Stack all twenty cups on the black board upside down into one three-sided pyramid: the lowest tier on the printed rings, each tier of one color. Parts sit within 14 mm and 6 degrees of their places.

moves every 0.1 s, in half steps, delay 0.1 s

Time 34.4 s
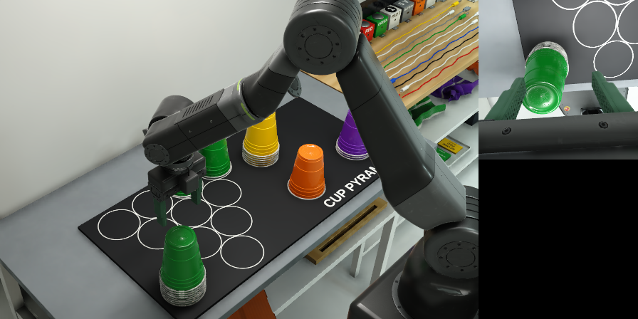C541 R472738477500600500572500570080e530613448

R505498460
R504498481
R502498493
hold
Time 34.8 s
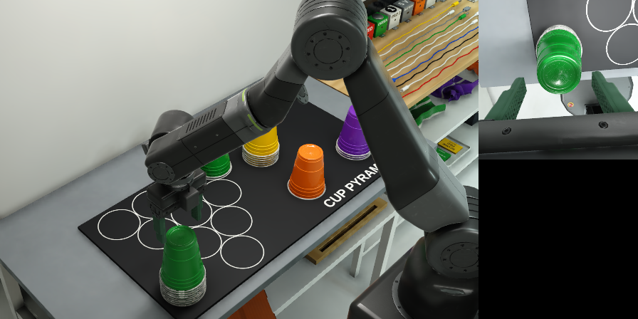C541 R472738472500600500572500570080e530613446

hold
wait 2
R505498503
hold
hold
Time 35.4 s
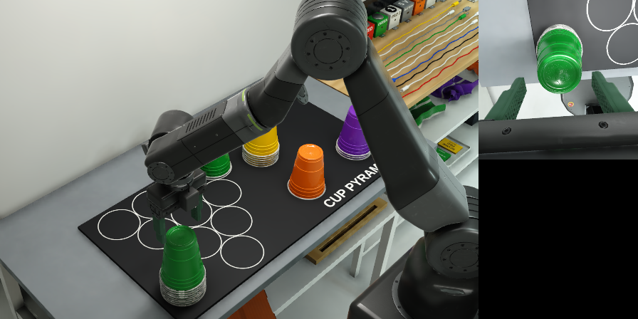C541 R472738472500600500572500570080e530612446

hold
R504530499500500500497
R504558499
R502564500
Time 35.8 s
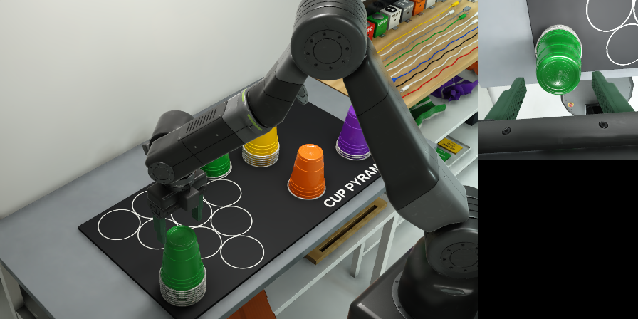C541 R472743472500600500572500570080e527616446

R502548500500500500497
R502526500
hold
hold
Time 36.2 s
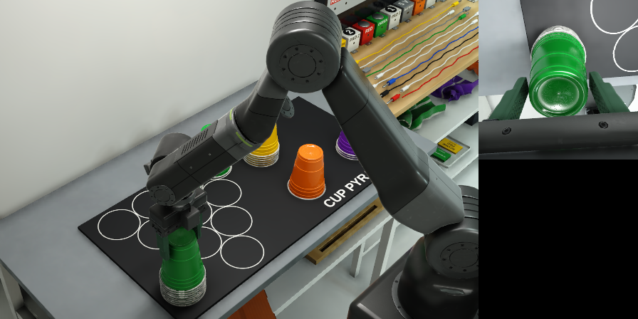C541 R472752472501600500572500570074e522619447

R504496501500500500497
R502498501
R502498500500500502497
hold
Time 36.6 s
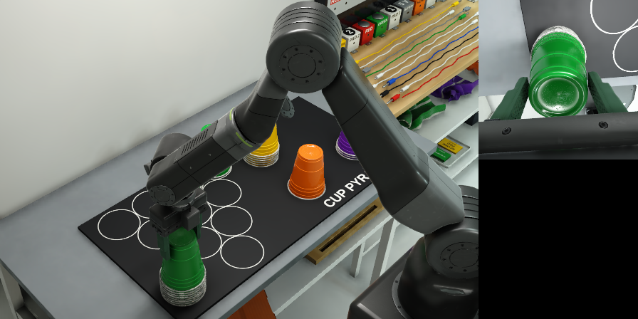C541 R472752472501600500572500570071e522619447

R504494499500500500497
R502478501
R502458501500500500497
R504434499
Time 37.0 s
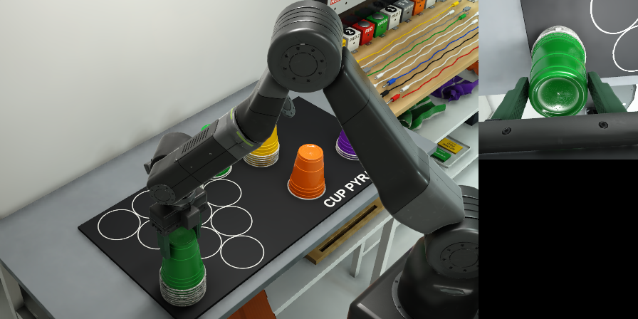C541 R472749472500600500572500570070e525617447

R502416500500500500497
R502404500500500500497
R503398503500500500497
R508398517500500500497
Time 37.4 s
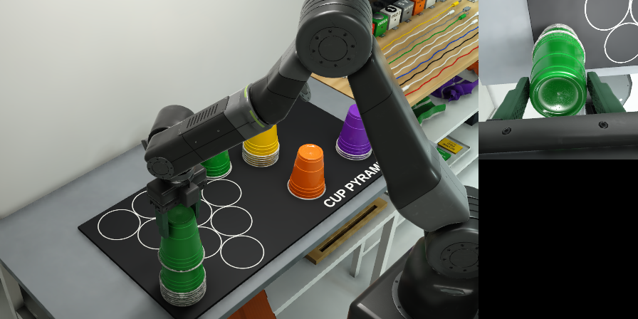C541 R472728472500600500572500570068e537608445

R512408534500500500497
R518442559500500500497
R524478583500500500497
R526512592
